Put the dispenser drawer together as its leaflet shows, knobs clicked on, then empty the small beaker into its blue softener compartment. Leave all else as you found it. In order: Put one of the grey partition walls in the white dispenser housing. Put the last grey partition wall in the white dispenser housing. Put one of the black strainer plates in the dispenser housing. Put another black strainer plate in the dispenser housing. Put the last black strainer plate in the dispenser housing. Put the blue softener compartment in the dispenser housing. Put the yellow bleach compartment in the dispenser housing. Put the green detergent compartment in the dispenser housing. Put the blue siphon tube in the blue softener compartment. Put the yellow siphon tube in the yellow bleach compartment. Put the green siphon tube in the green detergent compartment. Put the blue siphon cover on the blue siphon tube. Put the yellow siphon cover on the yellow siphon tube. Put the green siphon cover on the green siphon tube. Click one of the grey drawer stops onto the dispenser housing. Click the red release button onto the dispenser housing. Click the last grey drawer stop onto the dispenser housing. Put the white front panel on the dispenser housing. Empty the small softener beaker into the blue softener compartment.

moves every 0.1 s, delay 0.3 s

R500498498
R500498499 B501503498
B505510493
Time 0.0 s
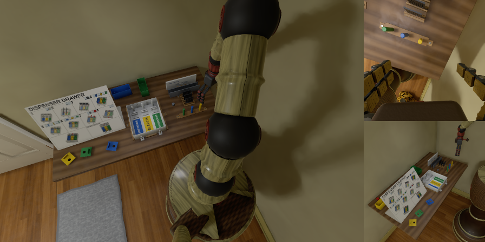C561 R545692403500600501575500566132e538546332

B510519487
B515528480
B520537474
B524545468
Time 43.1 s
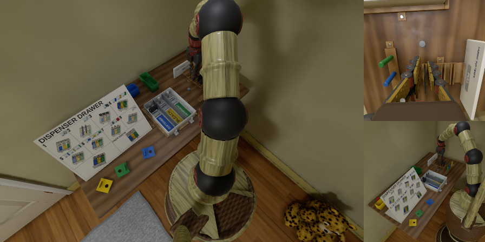C561 R525685439500600499433500574015e527558350

R514497511
R506498504
R502498500
hold
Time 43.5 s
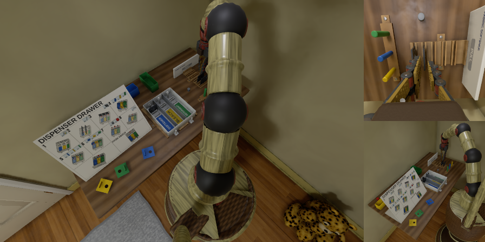C561 R537684449499600499433500574015e534564357

hold
hold
hold
R499498498
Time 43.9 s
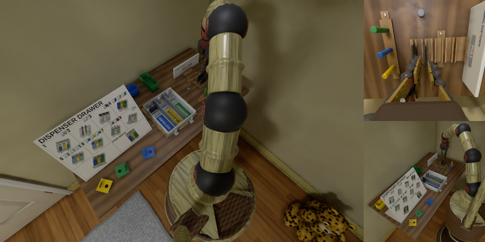C561 R538684450500600500433500574015e535565358

hold
R499498498
hold
hold
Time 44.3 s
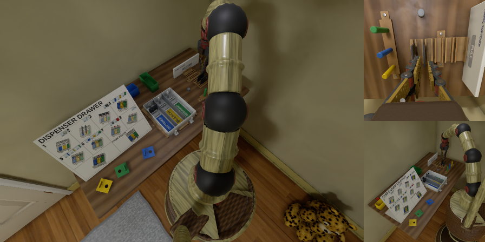C561 R538684450500600500433500574015e535565358

hold
hold
hold
R498503497
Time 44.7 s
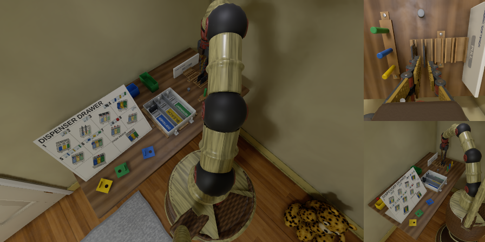C561 R538684450500600500433500574015e535565358

R496508495
R496515493
R496519494
R498518496
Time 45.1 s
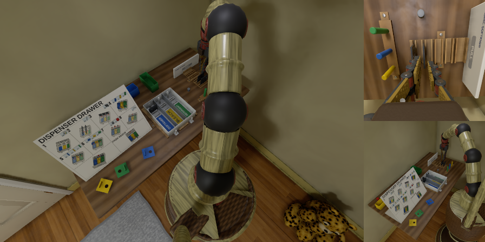C561 R537686450500600500433500574015e534565358

R499512498501500500485
R500506499
R500502498
hold
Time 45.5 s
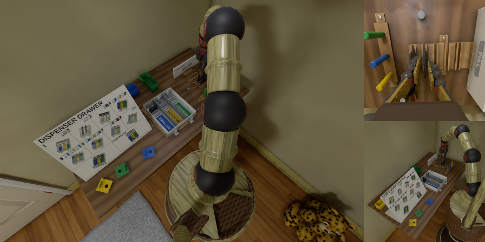C561 R536694448500600500433500574015e534568359

hold
hold
hold
hold
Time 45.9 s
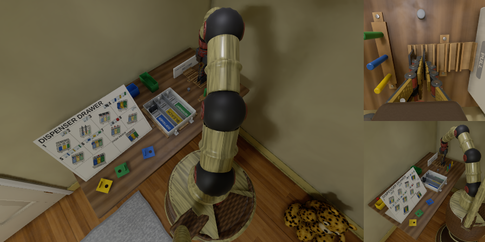C561 R536695448500600500433500574004e534568360

hold
hold
hold
hold
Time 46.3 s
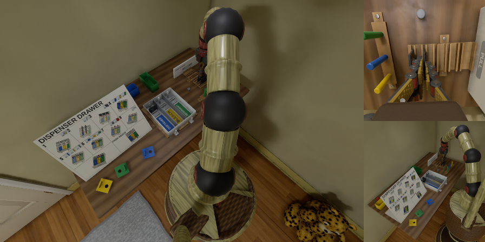C561 R536695448500600500433500574003e534568360

R500491499
R499483498
R497476497
R494475493
R487479487
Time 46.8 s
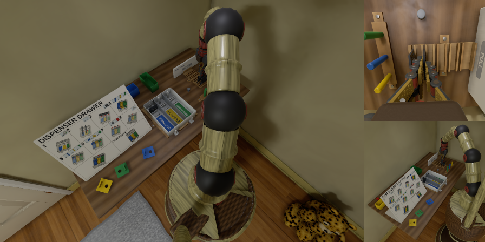C561 R536694448500600500433500574003e534568359

R478484481
R468485473
R461483466
R456482461
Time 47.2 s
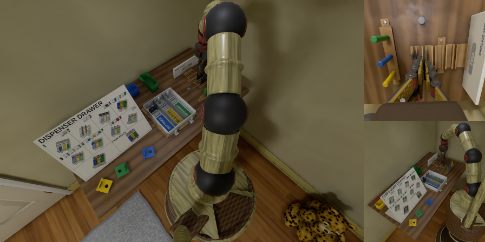C561 R533685446500600501433499574003e532562355

R453483459499500500500
R452487458
R451491458
R451496457
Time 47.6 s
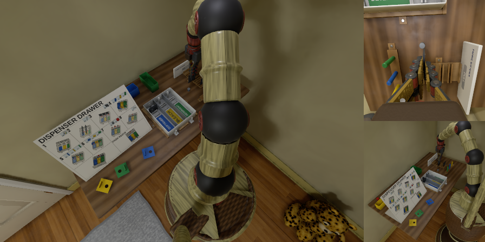C561 R518679433500600501433499574003e525553344

R451499457
R454502460
R458503464
R466503471
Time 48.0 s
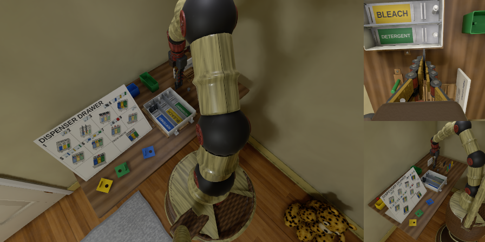C561 R497676416501600501433500574003e518546332

R475502478
R485503486
R493505492
R498503497500500500500
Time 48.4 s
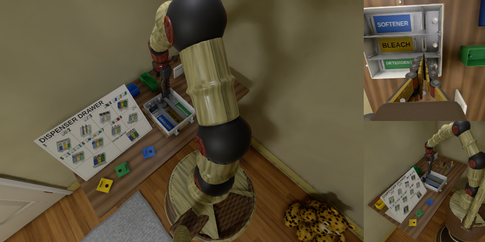C561 R480677401501600501433500574003e512543325

hold
hold
hold
hold
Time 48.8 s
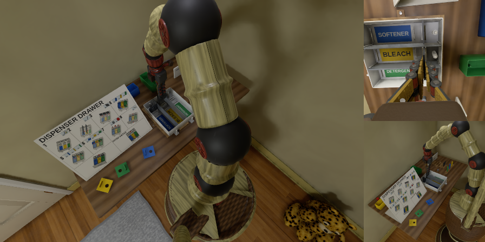C561 R475679397500600500433500574003e510543324

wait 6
R501499500
hold
hold
hold
R501503498
R502509498
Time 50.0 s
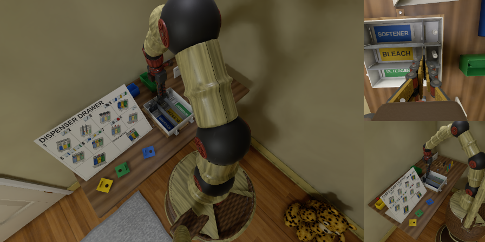C561 R475680397501600500433500574003e510544324

R502515498
R501517499
R500515499
R500512500
R501508499
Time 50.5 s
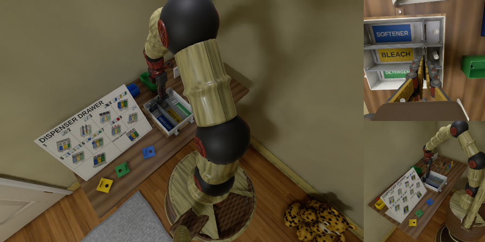C561 R476684397501600500433500574003e509545326

R501506499
R501503499
R500503499
hold
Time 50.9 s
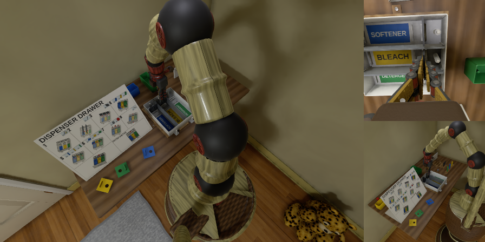C561 R476690397501600500433500574003e508548329

R499499500
R499498501
Re496501508
R500500500
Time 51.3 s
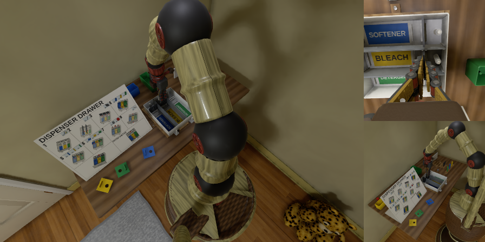C561 R476692397501600500433500574003e507548330

R501502499
hold
hold
hold
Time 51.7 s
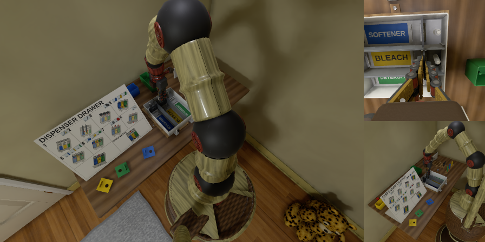C561 R475692398501600500433501574003e506548331

hold
R500502499
R500505499
R501507499
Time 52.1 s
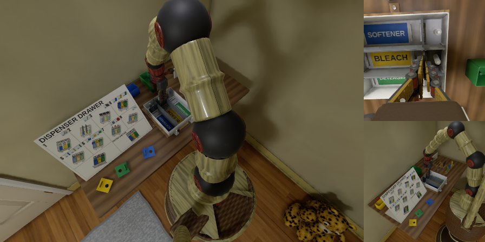C561 R476693397501600500433500574003e507549331

R501506499
hold
hold
hold
